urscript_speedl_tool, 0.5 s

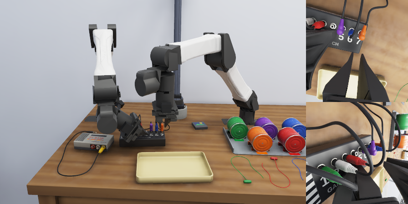R -26 386 864, 77 61 19, 60 -79 14, 0. L 32 347 845, -1 100 9, 100 0 9, 15. Camera 426, 0 30 95, 100 0 0

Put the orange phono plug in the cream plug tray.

speedl(in_tool([0.000, -0.001, 0.000, 0.00, 0.00, -0.01]), a=5) # right
rq_move(255) # right
speedl(in_tool([0.008, 0.003, 0.018, -0.03, 0.03, -0.01]), a=5) # left
rq_move(205) # left
